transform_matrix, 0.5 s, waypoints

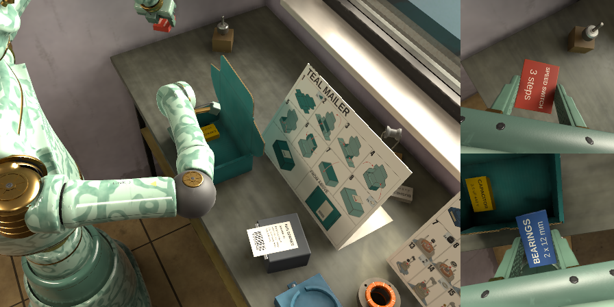R 452 -57 141, 15 2 -99, 10 -99 0, 42. L 541 390 227, 31 37 -88, 77 -64 0, 51. Base. Camera 215 -784 1116, 26 55 -80, 90 -43 0
right matrix: 0.983 0.103 0.153 0.452 0.101 -0.995 0.016 -0.057 0.154 0.000 -0.988 0.141; gripper: 0.042
left matrix: 0.558 0.771 0.307 0.541 0.674 -0.637 0.373 0.390 0.483 -0.002 -0.875 0.227; gripper: 0.051
base: 0.000 0.000 0.000

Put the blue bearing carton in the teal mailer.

right matrix: 0.987 0.006 0.161 0.525 0.005 -1.000 0.011 -0.055 0.161 -0.010 -0.987 0.123; gripper: 0.037
left matrix: 0.745 0.516 0.423 0.522 0.450 -0.857 0.252 0.316 0.492 0.002 -0.870 0.197; gripper: 0.047
